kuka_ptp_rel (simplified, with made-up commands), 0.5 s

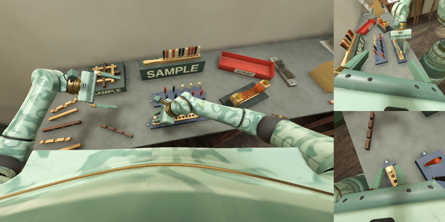R joints 36 22 -75 95 -145 57 -37, 344 51 85, 8 60 -80, 100 -8 3, 30. L joints 9 40 -9 100 130 -94 109, 390 208 241, 7 -89 -44, -92 11 -38, 110. Torso joints 511. Camera 85 -1 678, 45 -1 -90, -1 -100 0

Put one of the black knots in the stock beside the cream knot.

R: PTP_REL {A1 2.78, A2 2.15, A3 5.14, A4 3.06, A5 -5.17, A6 5.61, A7 10.11}
